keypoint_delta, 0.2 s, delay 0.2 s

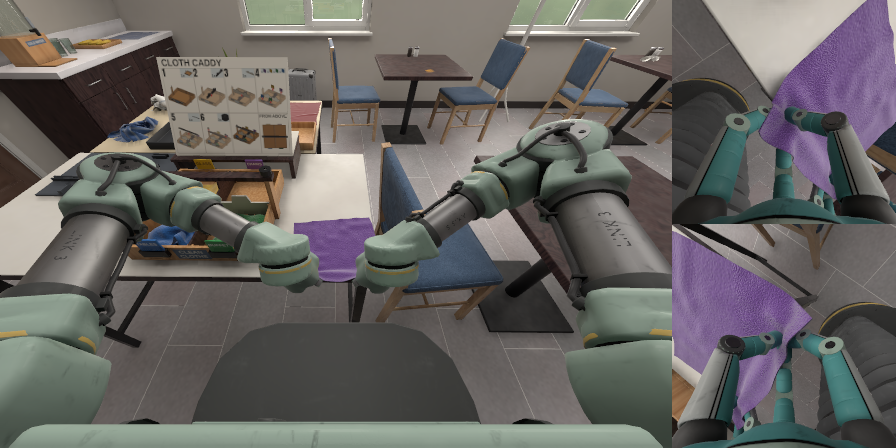R 85 515 286, 0 92 39, 0 39 -92, 0, tips 0 -10 143, 6 4 143, -5 3 142. L -79 515 288, 0 92 39, 0 -39 92, 0, tips 0 9 144, 5 -4 143, -6 -4 143. Base. Head 0 48. Camera 536, 0 75 67, 100 0 0

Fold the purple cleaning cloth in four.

R499496496502501499502504487t500515492i482488486m517490487 L500496500500501499500506483t500485490i482512485m519512486
